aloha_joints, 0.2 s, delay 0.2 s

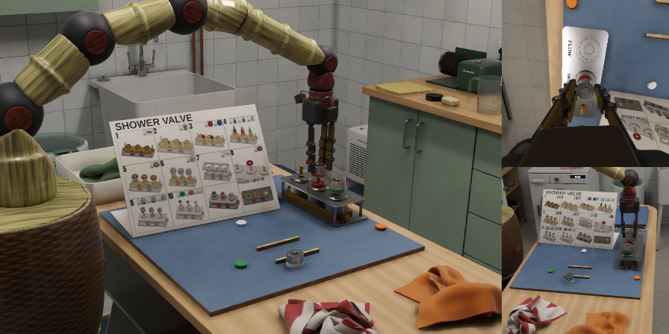R joints -4 50 17 50 0 63 80, 820 52 144, 0 0 -100, -97 -25 0, 38. Torso joints 329. Base. Camera -146 -1507 755, 42 85 -32, 90 -44 1
[-0.067, 0.876, 0.288, 0.869, -0.005, 1.099, 1.392, 0.29, 0.329, 0.000, 0.000, 0.000]

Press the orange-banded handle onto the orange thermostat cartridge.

[-0.066, 0.886, 0.293, 0.866, -0.003, 1.087, 1.391, 0.21, 0.329, 0.000, 0.000, 0.000]
